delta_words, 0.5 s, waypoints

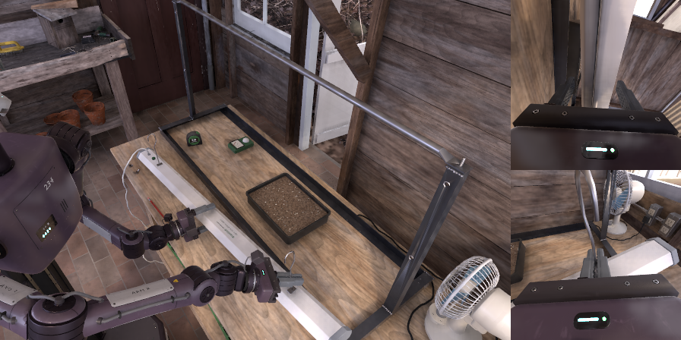R 105 863 520, 93 33 18, 23 -13 -96, 4. L -157 982 851, 88 -1 47, -7 -99 12, 72. Camera 1085, -1 67 74, 100 1 0

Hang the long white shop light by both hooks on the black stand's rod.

R up 1 tipaway 0 close 4 L left 1 up 1 near 1 tipaway 0 close 43
